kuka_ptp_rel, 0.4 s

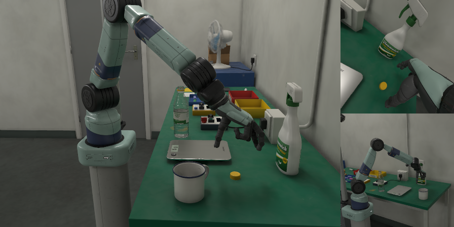R joints -51 30 -1 91 41 35 -66, 340 512 108, 0 0 -100, 4 100 0, 96, tips 15 -12 123, 23 104 125, 6 106 125, -10 40 66, -22 39 60. Camera 1115 395 435, -95 -10 -29, -9 100 -3

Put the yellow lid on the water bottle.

PTP_REL {A1 1.85, A2 2.68, A3 2.44, A4 1.67, A5 2.42, A6 -3.83, A7 -4.05}
GRIP(71.3)
SET_thumb({thumb_x 0.1, thumb_y 19.7, thumb_z 0.6})
SET_index({index_x 1.0, index_y -13.7, index_z 1.7})
SET_middle({middle_x -0.1, middle_y -13.5, middle_z 0.0})
